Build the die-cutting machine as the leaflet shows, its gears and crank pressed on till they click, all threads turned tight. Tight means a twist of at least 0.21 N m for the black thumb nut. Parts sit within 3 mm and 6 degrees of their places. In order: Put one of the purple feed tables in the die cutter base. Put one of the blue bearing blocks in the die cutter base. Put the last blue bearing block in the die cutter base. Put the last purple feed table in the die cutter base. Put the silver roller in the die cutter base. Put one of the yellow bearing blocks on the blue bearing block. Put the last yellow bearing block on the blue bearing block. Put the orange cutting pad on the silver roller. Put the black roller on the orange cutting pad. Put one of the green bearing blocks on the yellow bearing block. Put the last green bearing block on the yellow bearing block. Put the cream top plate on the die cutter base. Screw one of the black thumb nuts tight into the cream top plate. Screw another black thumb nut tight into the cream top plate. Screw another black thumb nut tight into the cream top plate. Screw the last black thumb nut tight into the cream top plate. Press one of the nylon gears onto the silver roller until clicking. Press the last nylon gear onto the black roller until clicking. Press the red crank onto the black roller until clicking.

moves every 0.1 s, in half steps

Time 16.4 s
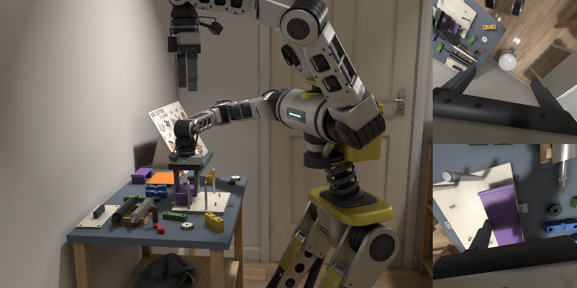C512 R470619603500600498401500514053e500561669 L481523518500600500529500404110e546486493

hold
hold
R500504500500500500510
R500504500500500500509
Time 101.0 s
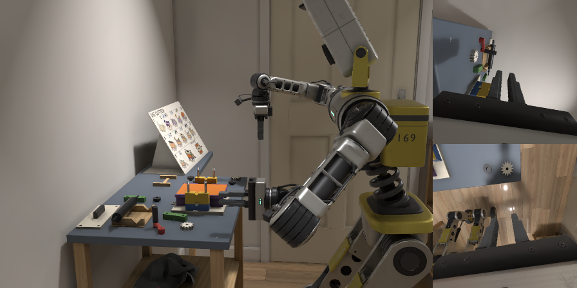C512 R537585663500600500502500600027e602546688 L497603544401500513500400500013e539589466

L484474396e540432401
L483472395e549426406
L483472395e558420410
L483472395
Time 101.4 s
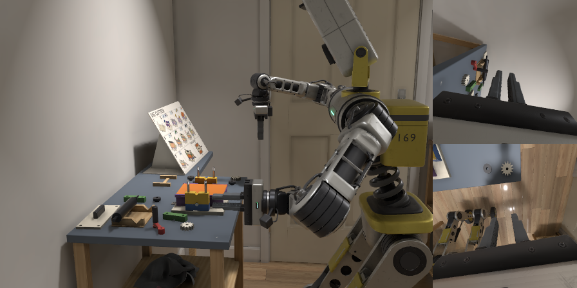C512 R537585663500600500502500600027e602546688 L494598524401500513500400500013e549573446

L484472396
L484472396
L483472395
L483474395
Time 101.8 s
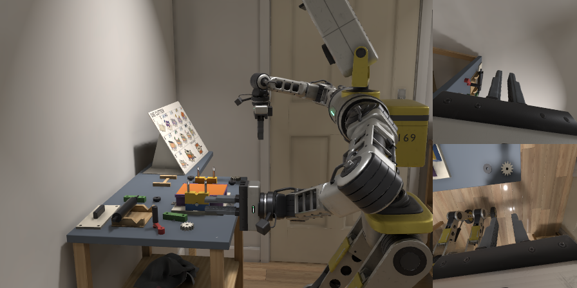C512 R537585663500600500502500600027e602546688 L490591499401500513500400500013e567556433

L484474399
L489480419
L493484442
L496492471
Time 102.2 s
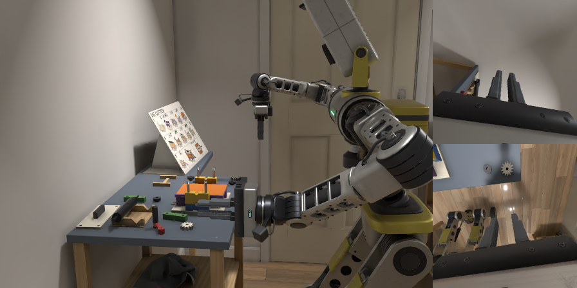C512 R537585663500600500502500600027e602546688 L487587482401500513500400500013e580545430

hold
hold
hold
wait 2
L499500502
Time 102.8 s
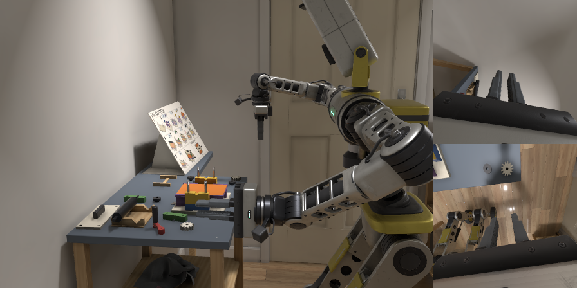C512 R537585663500600500502500600027e602546688 L487586481401500513500400500013e581545430

hold
hold
hold
B503500504
B510500516
